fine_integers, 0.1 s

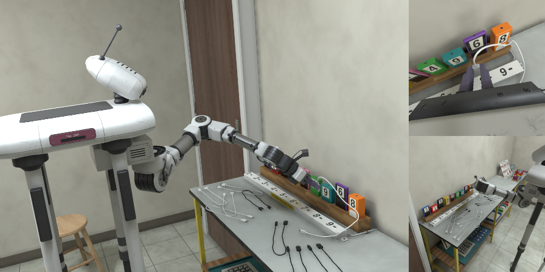R 864 -150 162, 73 -17 -66, -22 -98 1, 16. Base. Camera -58 -1470 822, 32 91 -26, 93 -36 -10
86396,-15005,16240,27666,-2985,12422,1580,0,0,0

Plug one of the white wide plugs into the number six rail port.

86117,-7677,13748,28277,-1609,12545,44,-12,-8,1
